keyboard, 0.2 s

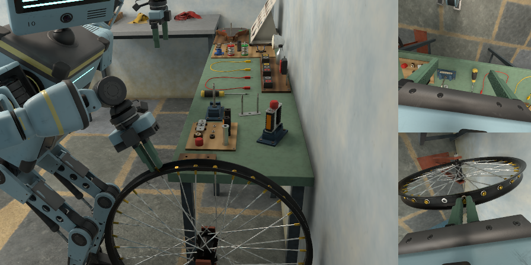R -136 499 776, 45 87 -19, 89 -46 -4, 9. L -167 362 1466, 0 100 0, 19 0 98, 110. Base. Camera 1462, -2 47 88, 100 5 0

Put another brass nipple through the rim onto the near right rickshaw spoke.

R> d3 f5 s1 x9
